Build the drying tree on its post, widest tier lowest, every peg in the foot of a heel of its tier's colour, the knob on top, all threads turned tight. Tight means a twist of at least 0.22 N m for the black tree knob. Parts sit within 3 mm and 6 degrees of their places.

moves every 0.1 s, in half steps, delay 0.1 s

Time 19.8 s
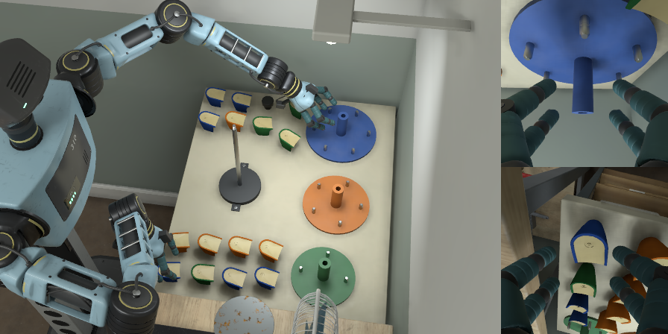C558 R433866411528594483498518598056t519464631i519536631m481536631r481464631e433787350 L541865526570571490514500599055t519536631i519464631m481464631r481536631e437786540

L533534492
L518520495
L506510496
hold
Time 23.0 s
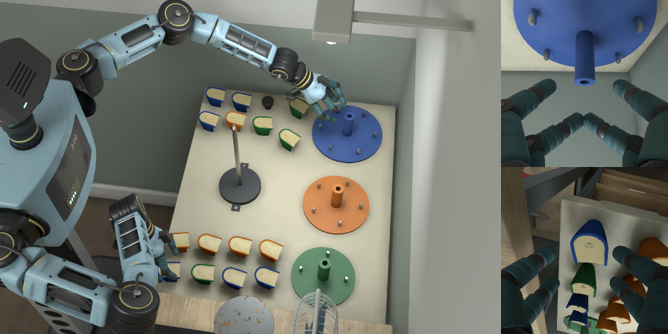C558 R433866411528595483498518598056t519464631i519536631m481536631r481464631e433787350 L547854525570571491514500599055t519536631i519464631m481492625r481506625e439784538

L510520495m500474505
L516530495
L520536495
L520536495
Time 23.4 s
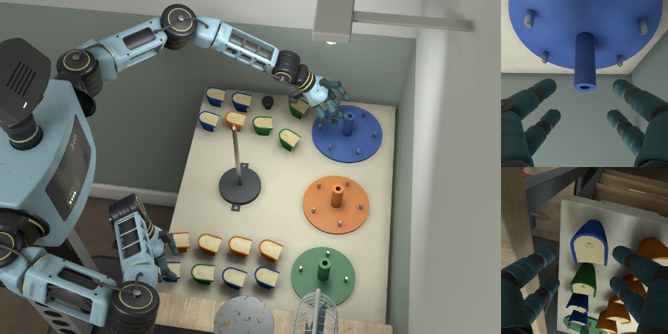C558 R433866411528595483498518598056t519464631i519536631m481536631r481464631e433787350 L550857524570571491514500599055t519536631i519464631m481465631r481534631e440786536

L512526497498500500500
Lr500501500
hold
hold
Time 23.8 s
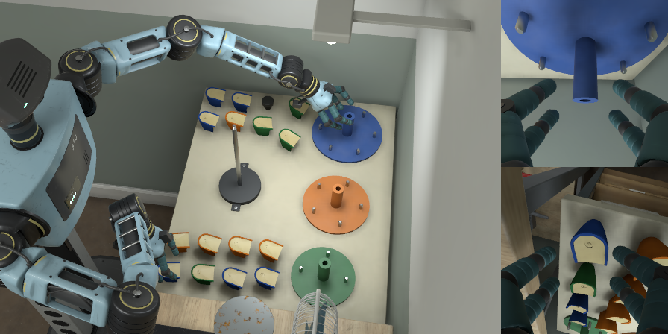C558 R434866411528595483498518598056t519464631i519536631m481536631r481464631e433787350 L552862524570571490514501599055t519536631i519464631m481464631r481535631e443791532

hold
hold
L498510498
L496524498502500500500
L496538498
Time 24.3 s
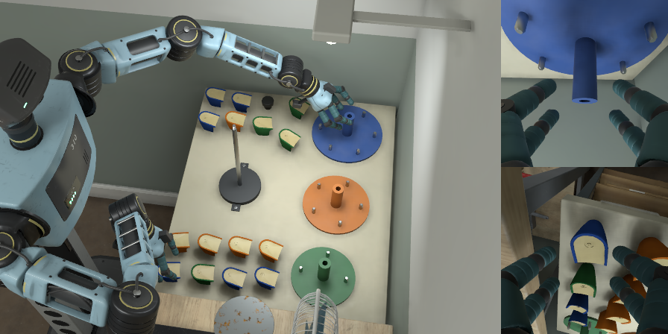C558 R433866411528595483498518598056t519464631i519536631m481536631r481464631e433787350 L552862524570571490514501599055t519536631i519464631m481464631r481536631e443792531

L496544498
L496542498
L496532498
L496520498
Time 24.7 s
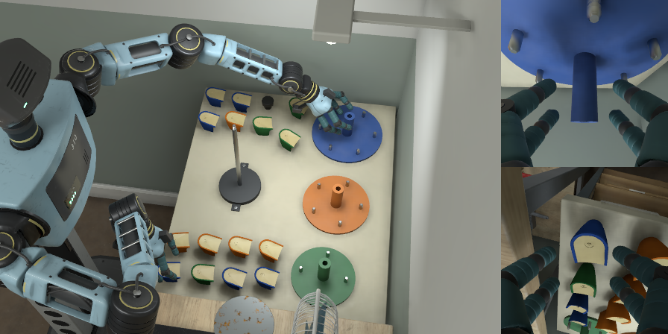C558 R433866411528595483498518598056t519464631i519536631m481536631r481464631e433787350 L552869524570571490514500599055t519536631i519464631m481464631r481536631e444796528

hold
hold
hold
hold
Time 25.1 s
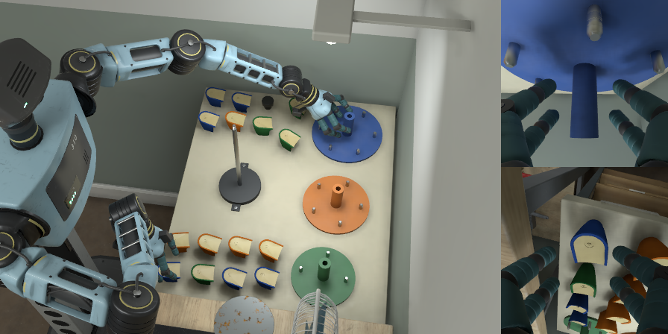C558 R433866411528595483498518598056t519464631i519536631m481536631r481464631e433787350 L552871524570571490514500599055t519536631i519464631m481464631r481536631e444799527

Lm500508500r500493500
Lm500510501r500490501
Lm500517497r500483497
Lm500517496r500483496
Lm500517496r500483496
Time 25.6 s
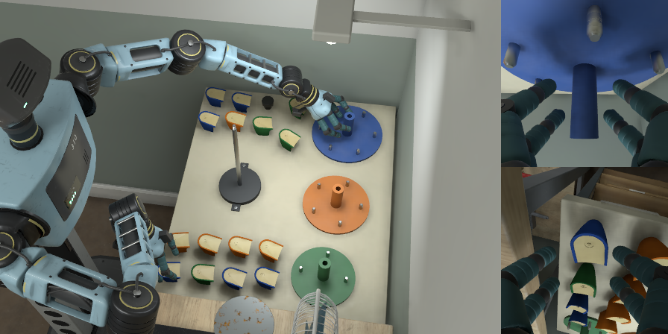C558 R433866411528595483498518598056t519464631i519536631m481536631r481464631e433787350 L552872524570571490514500599055t519536631i519464631m481473631r481527632e444799527

Lm500516494r500484494
Lm500516494r500484494
hold
hold
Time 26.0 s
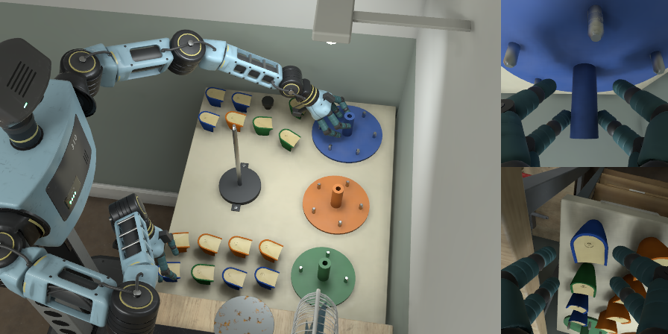C558 R433866411528595483498518598056t519464631i519536631m481536631r481464631e433787350 L552872524570571490514500599055t519536631i519464631m481480630r481520630e444799527

hold
hold
hold
L494494498
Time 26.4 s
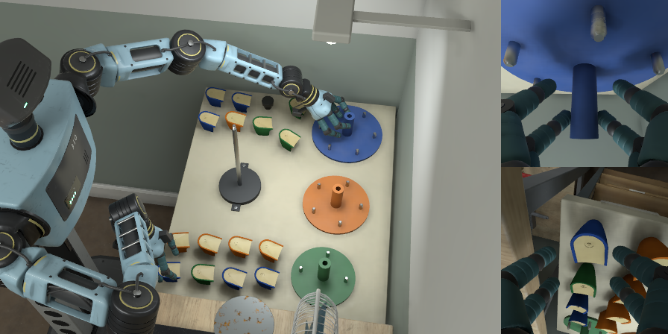C558 R433866411528595483498518598056t519464631i519536631m481536631r481464631e433787350 L552872524570571490514500599055t519536631i519464631m481480629r481520630e444799527

hold
hold
hold
hold
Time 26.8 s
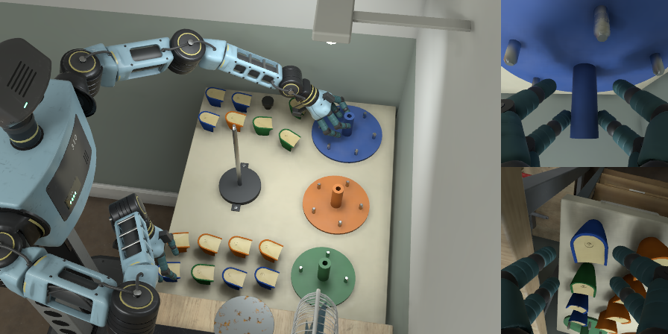C558 R434866411528595483498518598056t519464631i519536631m481536631r481464631e433787350 L552871524570571490514500599055t519536631i519464631m481480629r481520630e444798527

L496492498
L496490498
L496486498
L496484498
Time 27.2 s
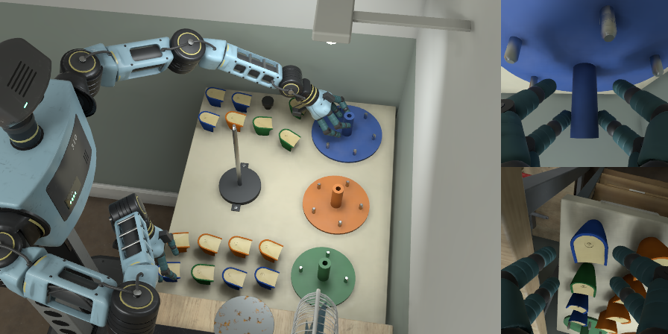C558 R434866411528595483498518598056t519464631i519536631m481536631r481464631e433787350 L552871524570571490514500599055t519536631i519464631m481480629r481520630e444798527

L496482496
L494480496
L494482498
L494486498500500498500
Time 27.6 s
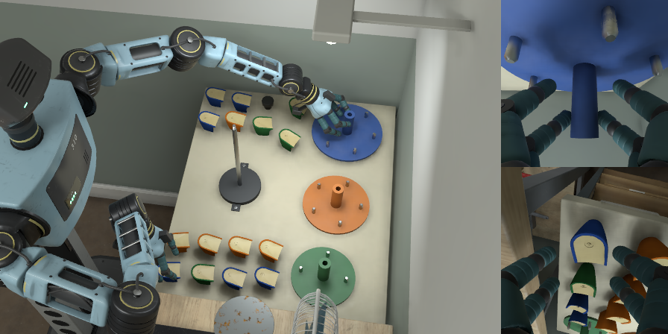C558 R434866411528595483498518598056t519464631i519536631m481536631r481464631e433787350 L552869524570571490514500599055t519536631i519464631m481480629r481520630e444797528

hold
L496494498
hold
hold
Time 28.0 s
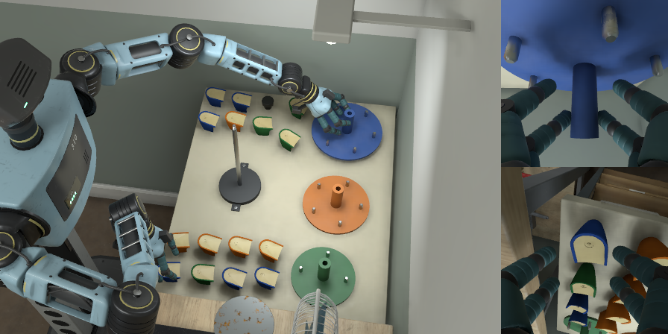C558 R433866411528595483498518598056t519464631i519536631m481536631r481464631e433787350 L552868524570571490514500599055t519536631i519464631m481480629r481520630e444796529

hold
L494480498
L492462496500502500500
L482428491500510500500
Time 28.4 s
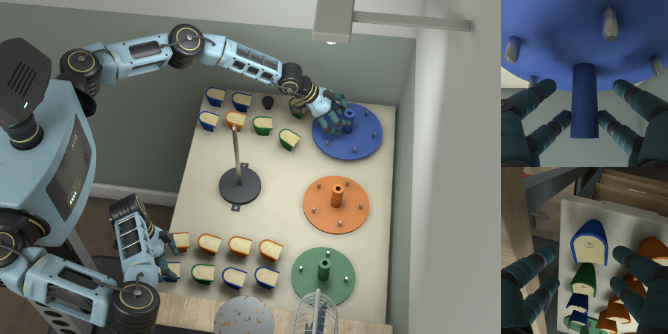C558 R434866411528595483498518598056t519464631i519536631m481536631r481464631e433787350 L552867524570571490514500599055t519536631i519464631m481480629r481520630e443794530

L467402482500520500500
L444380471500534500500
L422370459500550500500
L407364451500562500500
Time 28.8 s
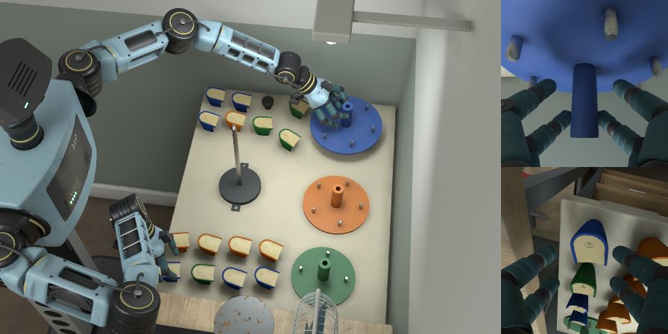C558 R434866411528595483498518598056t519464631i519536631m481536631r481464631e433787350 L549856522569571485522500598055t519536631i519464631m481480629r481520630e439788537

L399362446500568500500
L395360442500572500500
L395362442500574500500
L395362442498574500500
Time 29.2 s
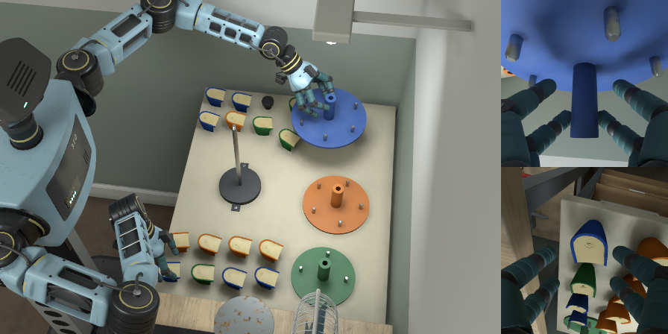C558 R433866411528595483498518598056t519464631i519536631m481536631r481464631e433787350 L535836515560571464551499586055t519536631i519464631m481480629r481520630e427781549

L395362442498574500500
L395362442498574500500
L395362440498574500500
L395364442498574500500e498474498
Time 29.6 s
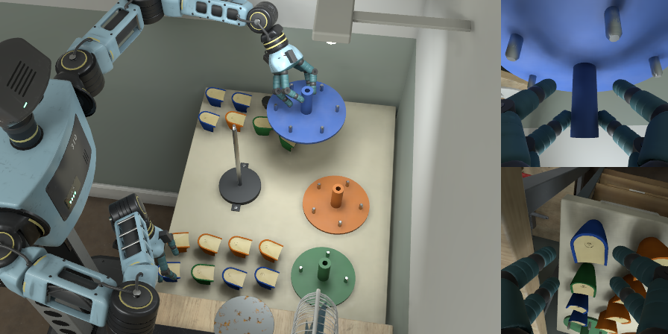C558 R433866411528595483498518598056t519464631i519536631m481536631r481464631e433787350 L519816506543571445579499561055t519536631i519464631m481481629r481520630e420778553

L393370440500574500500e510468493
L389390438500578500500
L384418433500582500500
L380460431500586502500
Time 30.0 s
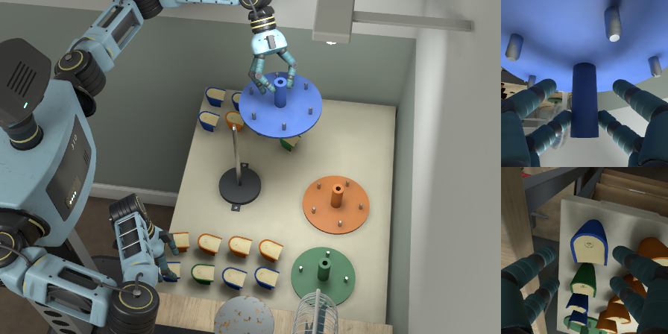C558 R433866411528595483498518598056t519464631i519536631m481536631r481464631e433787350 L500795495516572432598499522055t519536631i519464631m481481629r481520630e420773553

L380496431500586502500
L395514440498574502500
L419520453498558502500
L448514471498536502500
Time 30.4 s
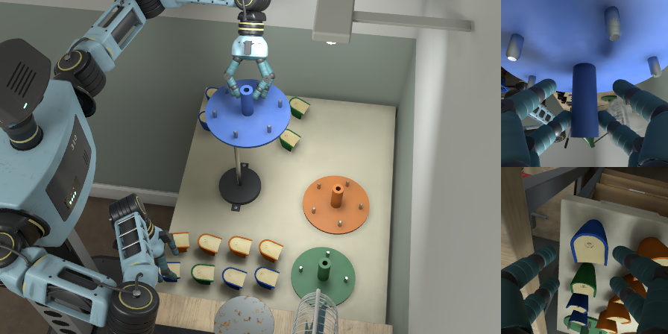C558 R434866411528595483498518598056t519464631i519536631m481536631r481464631e433787350 L483794485487572432598499480055t519536631i519464631m481481629r481520630e422773552

hold
hold
L494498496500504500500
hold
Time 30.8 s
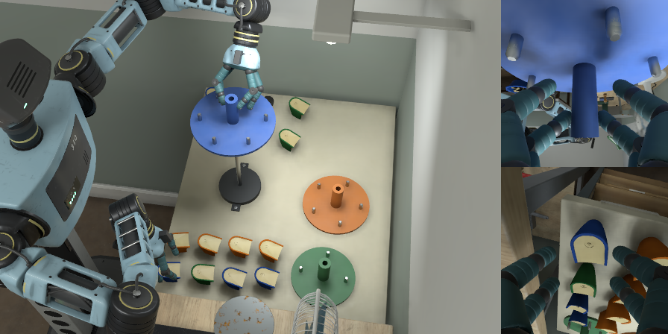C558 R433866411528595483498518598056t519464631i519536631m481536631r481464631e433787350 L478795483478572434595500469055t519536631i519464631m481481629r481520630e423774551

hold
R498502500500500498500 L498500498
R498504500 L498504498498500498500
R496514500 L498514498
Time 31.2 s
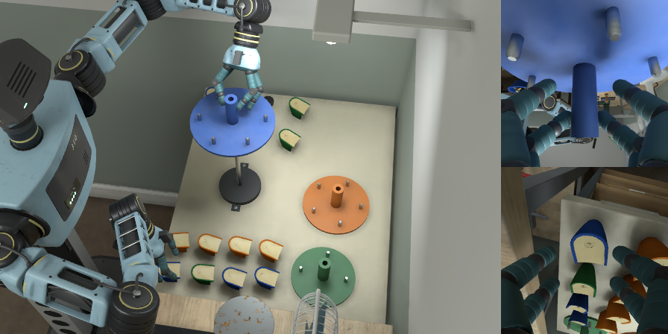C558 R434866411528594483498518598056t519464631i519536631m481536631r481464631e433787350 L478795483478572434595500468055t519536631i519464631m481481629r481520630e423774551

R496524500 L498522498498498498500
R496540500 L496538498498494500500
R498550498 L496556500498488500500
R498550498 L492582500500478500500
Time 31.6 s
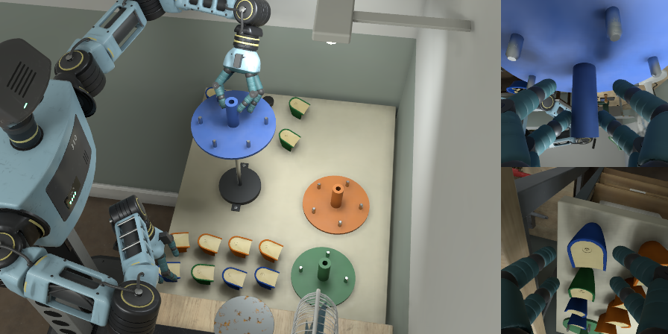C558 R433870411529594483498518598056t519464631i519536631m481536631r481464631e433789351 L478798483479571433595499469055t519536631i519464631m481481629r481520630e422775552

R498540498 L490604499500466500500
R496526500 L488622501500456500500
R496512500 L486634501500450500500
L486640501500446498500
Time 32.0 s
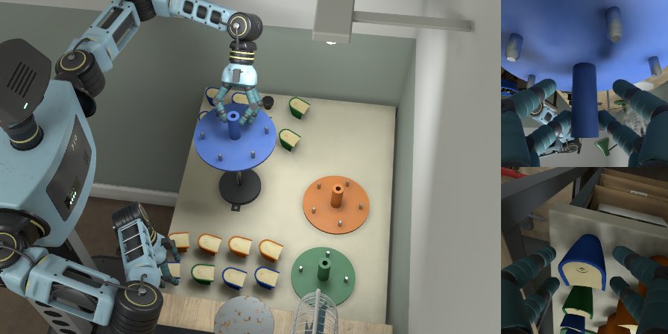C558 R433877411529594483498518598056t519464631i519536631m481536631r481464631e433793353 L478816483491571430599499487055t519536631i519464631m481481629r481520630e413779556

L484644499500446500500
L484644497500444500500
L484642497500444500500
L486642497502444498500
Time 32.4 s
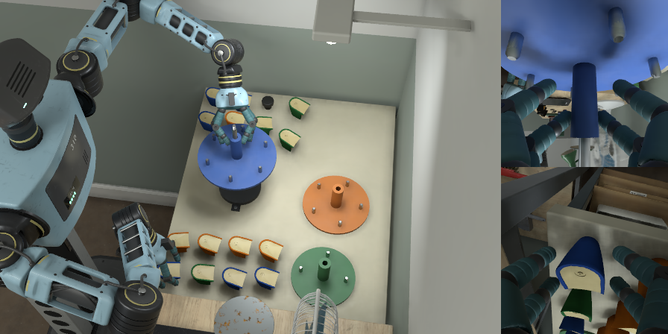C558 R433877411529594483498518598056t519464631i519536631m481536631r481464631e433793353 L477838483511571430599499515055t519536631i519464631m481481629r481520629e406782559

L486640497502446498500
L486626495500454498500
R498500498 L488606495500464498500
L492574498500476500500
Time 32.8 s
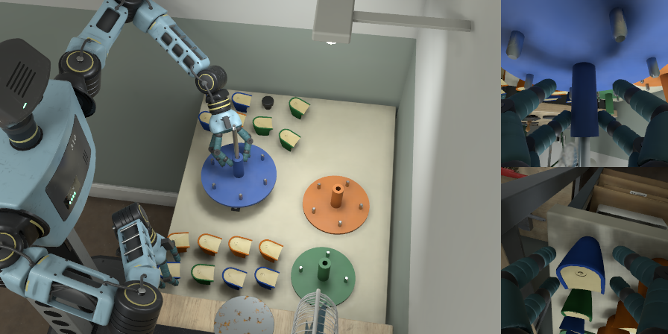C558 R433877411529594483498518598056t519464631i519536631m481536631r481464631e433793353 L476860482530571436591499541055t519536631i519464631m481481629r481520629e407784558

L494546498
L494522500500494500500
hold
hold
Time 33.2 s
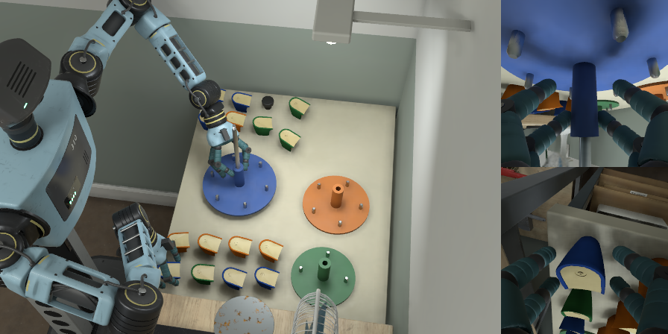C558 R433877411529594483498518598056t519464631i519536631m481536631r481464631e433793353 L475868482535571439587499549055t519536631i519464631m481481629r481520629e408785558

hold
hold
R498498500t500512500i500488500m500488500r500512500 L498500498m500507498r500492498
Lm500501500r500501500
R498496500t500512500i500488500m500488500r500512500 Lt500502500i500498500m500498500r500502500
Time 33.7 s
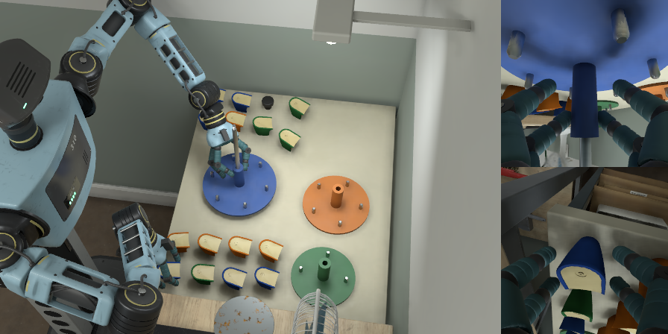C558 R433877411529594483498518598052t519466631i519534631m481534631r481466631e433793353 L475868482535571439587499549055t519536631i519464631m481481629r481520629e408785558

R498492498t500501499i500497499m500496499r500504499 L496498502t500504500i500496500m500496500r500504500
R498480498t500509496i500484494m500481494r500519494 L491488510t500501500i500499500
R500462498500502500500t500519492i500469486m500464485r500535485 L487474521502498500500t500499500i500501500
R504436504500514498500t500526488i500462479m500456477r500544477e502476494 L479458547506494502500m500489501r500510501
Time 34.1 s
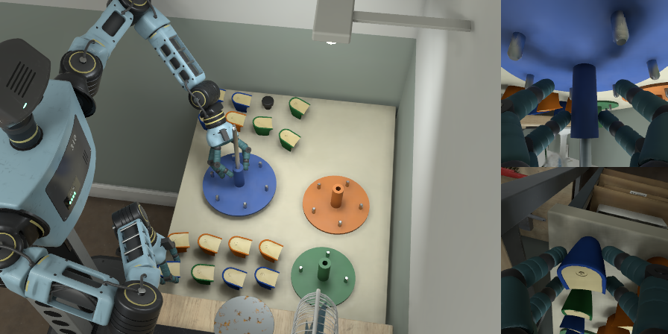C558 R433876411529594483498518598030t519477630i519523630m481528631r481472631e433791352 L475867483535571439587499549060t519538631i519462631m481477629r481524630e406785558

R507418512500530500500t500522491i500467483m500459480r500540480e504476502 L478450573512486507500m500489501r500511501e421474517
R521414523500560500500t500515494i500475489m500468486r500531487e509488521 L484460605521470515500m500490502r500510501
R532422534500588500500t500518494i500472487m500464484r500535485 L495476630533452526500m500494501
R542434542500614500500t500521492i500468484m500460480r500538481 L505494651540438536500r500503500
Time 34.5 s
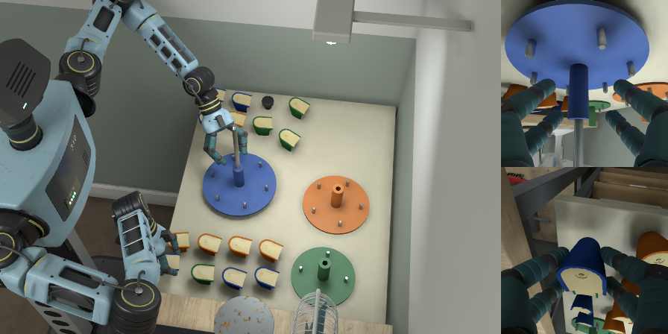C558 R435866412526594480511518598027t519478629i519521629m481528631r481473630e434789353 L472861493537575445584499554057t519537631i519463631m481468630r481533631e397781560

R547440547500626500500t500523490i500464481m500457477r500542478e518494567 L515504665544428543500m500498500
R549446549500634500500e518482571 L520508671543424549500
R551448549500634500500e516464565 L522510674539424554500
R551456551500636498500i500465481e512474563 L522510670533424556500
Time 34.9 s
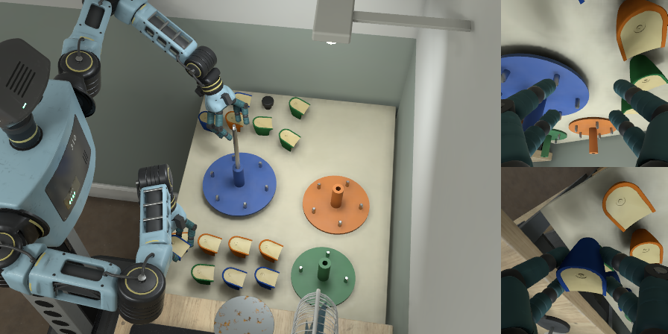C558 R442856419509594468566519572027t519478629i519521629m481527631r481473630e436788362 L474862517533591474562500579057t519536631i519464631m481465631r481535631e392780561

R551466549500636498500 L521508659527428556500
R549480549500636498500 L517506629519440547500
R549494547500636498500 L513504595512456537500
R549504545500636498500 L507502554507472522500
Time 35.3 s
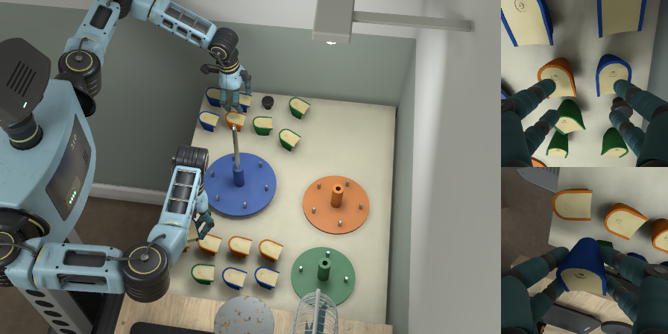C558 R449850427485594470598519509027t519478629i519521629m481527631r481474630e438786371 L477864543510599496528501596057t519536631i519464631m481465631r481536631e401781560

R548508543500636498500 L502500526
R548510543500636498500
R548510543500636498500
R548512543500636498500
